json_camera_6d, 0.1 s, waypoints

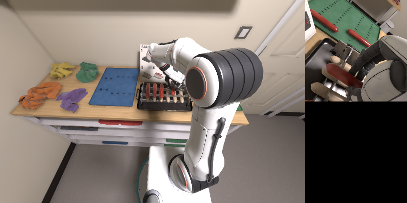R 144 -104 767, -2 60 80, 100 5 -1, 22, tips 22 46 175, 33 89 177, 9 89 178, -14 60 79, -31 60 72. Base. Head 3 53. Camera 1535, 0 -60 -80
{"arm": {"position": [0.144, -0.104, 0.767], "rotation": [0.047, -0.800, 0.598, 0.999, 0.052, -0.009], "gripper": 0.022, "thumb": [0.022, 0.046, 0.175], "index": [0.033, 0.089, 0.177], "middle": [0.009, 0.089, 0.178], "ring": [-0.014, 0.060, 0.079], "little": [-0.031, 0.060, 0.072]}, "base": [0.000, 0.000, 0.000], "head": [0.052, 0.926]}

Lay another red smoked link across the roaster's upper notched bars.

{"arm": {"position": [0.118, -0.103, 0.770], "rotation": [0.045, -0.798, 0.601, 0.998, 0.058, 0.002], "gripper": 0.007, "thumb": [0.023, 0.054, 0.173], "index": [0.032, 0.086, 0.176], "middle": [0.008, 0.083, 0.176], "ring": [-0.014, 0.061, 0.079], "little": [-0.031, 0.060, 0.072]}, "base": [0.000, 0.000, 0.000], "head": [0.051, 0.926]}
